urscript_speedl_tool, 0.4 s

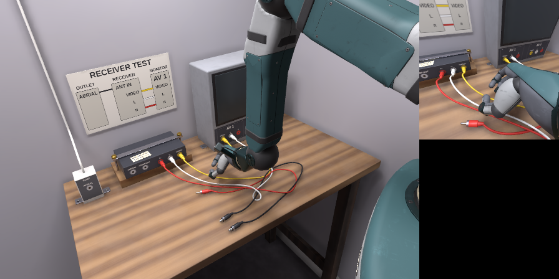R -40 526 690, -67 73 11, 16 0 99, 11, tips 18 29 107, 17 66 107, 6 43 74. Camera 568, -4 52 86, 100 8 0

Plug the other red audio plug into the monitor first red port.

speedl(in_tool([-0.002, -0.111, 0.049, 0.13, 0.00, -0.14]), a=5)
rq_move(225)
set_thumb([0.000, 0.000, 0.000])
set_index([0.000, 0.000, 0.000])
set_middle([0.000, 0.000, 0.000])
